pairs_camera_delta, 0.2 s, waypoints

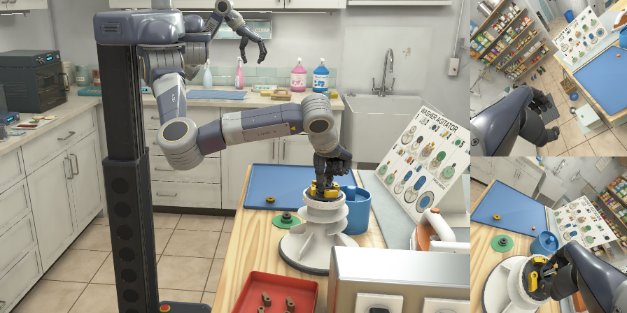R 226 71 1094, 0 94 34, 57 -28 78, 16, tips 15 26 124, 15 68 125, 6 45 62, -10 43 56, -22 41 51. L 69 -388 1755, 0 94 34, -99 -3 10, 40, tips 15 -19 124, 21 -74 125, 4 -75 125, -12 -75 122, -27 -77 109. Base. Camera 635, 0 -94 -34

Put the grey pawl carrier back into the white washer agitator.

R: position x=+0 y=+0 z=+0 rotation rx=-0.1 ry=+0.0 rz=+0.0 grip=-15 thumb thumb_x=+1 thumb_y=+14 thumb_z=-3 index index_x=+2 index_y=-14 index_z=-4 middle middle_x=+0 middle_y=+0 middle_z=+0 ring ring_x=+0 ring_y=+0 ring_z=+0 little little_x=+0 little_y=+0 little_z=+0 | L: position x=+0 y=+0 z=+0 rotation rx=-0.1 ry=+0.0 rz=+0.0 grip=+1 thumb thumb_x=+0 thumb_y=+0 thumb_z=+0 index index_x=+0 index_y=+1 index_z=+0 middle middle_x=+0 middle_y=-1 middle_z=+0 ring ring_x=+0 ring_y=+0 ring_z=+0 little little_x=+0 little_y=+0 little_z=+0 | base forward=+0 left=+0 turn_left=+0.0
